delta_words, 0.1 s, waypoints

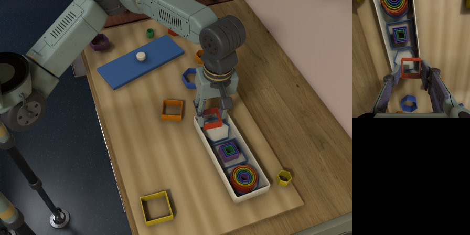R 91 726 557, -1 100 0, -98 -1 -22, 45. Base. Camera 1727, 0 80 60, 100 -1 0

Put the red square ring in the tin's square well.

R right 42 down 5 near 66 ccw 8 tipright 1 close 3 B500500500
